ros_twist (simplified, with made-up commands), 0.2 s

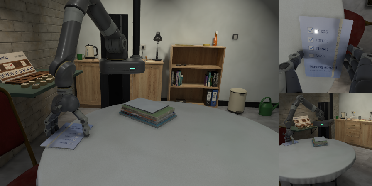R 531 -259 20, 0 0 -100, -31 -95 0, 136, tips 0 -83 175, 30 77 178, 0 76 178, -30 76 178. Base. Camera 1353 -110 434, -94 20 -29, 20 98 2

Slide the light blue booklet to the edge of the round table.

twist: {linear: {x: -0.035, y: -0.110, z: 0.004}, angular: {x: 0.04, y: 0.03, z: 0.19}}
gripper: {position: 0.121}
thumb: {thumb_x: 0.000, thumb_y: -0.002, thumb_z: 0.005}
index: {index_x: 0.000, index_y: 0.000, index_z: 0.000}
middle: {middle_x: 0.000, middle_y: 0.000, middle_z: 0.000}
ring: {ring_x: 0.000, ring_y: 0.000, ring_z: 0.000}
cmd_vel: {linear: {x: 0.000, y: 0.000}, angular: {z: 0.00}}
